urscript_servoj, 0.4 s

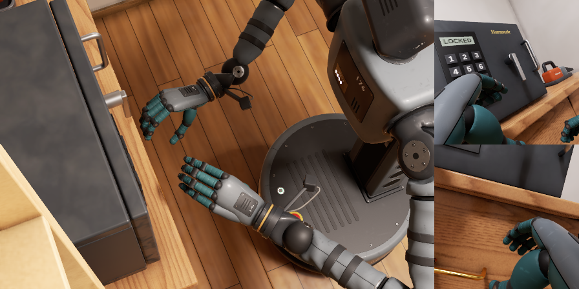R joints -9 42 -34 104 94 28 -35, 446 -158 624, 68 38 -62, 72 -20 67, 57, tips 15 10 125, 21 84 126, 4 80 126, -12 80 122, -28 82 109. L joints 35 60 -67 122 84 14 -17, 413 15 791, 41 -74 -54, -47 33 -82, 78, tips 15 -3 125, 21 -99 126, 4 -93 125, -12 -94 121, -28 -93 107. Torso joints 535. Camera 580 446 2126, -15 -33 -93, -93 38 1
servoj([-0.1657, 0.7323, -0.5878, 1.8080, 1.6354, 0.4862, -0.6184]) # right
rq_move(103) # right
set_thumb([0.015, 0.010, 0.125]) # right
set_index([0.021, 0.084, 0.126]) # right
set_middle([0.004, 0.080, 0.126]) # right
set_ring([-0.012, 0.080, 0.122]) # right
set_little([-0.028, 0.082, 0.109]) # right
servoj([0.6130, 1.0486, -1.1715, 2.1325, 1.4601, 0.2426, -0.2932]) # left
rq_move(47) # left
set_thumb([0.015, -0.003, 0.125]) # left
set_index([0.021, -0.099, 0.126]) # left
set_middle([0.004, -0.093, 0.125]) # left
set_ring([-0.012, -0.094, 0.121]) # left
set_little([-0.028, -0.093, 0.107]) # left
set_torso([0.535])

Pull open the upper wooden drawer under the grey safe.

servoj([-0.0639, 0.6866, -0.6520, 1.7548, 1.8147, 0.3843, -0.9347]) # right
rq_move(134) # right
set_thumb([0.015, 0.016, 0.125]) # right
set_index([0.021, 0.076, 0.126]) # right
set_middle([0.004, 0.076, 0.126]) # right
set_ring([-0.012, 0.076, 0.122]) # right
set_little([-0.028, 0.078, 0.109]) # right
servoj([1.0411, 1.0212, -1.5588, 1.9690, 0.8505, 0.3854, 0.3762]) # left
rq_move(59) # left
set_thumb([0.015, -0.003, 0.124]) # left
set_index([0.021, -0.093, 0.126]) # left
set_middle([0.004, -0.091, 0.125]) # left
set_ring([-0.012, -0.091, 0.121]) # left
set_little([-0.028, -0.093, 0.108]) # left
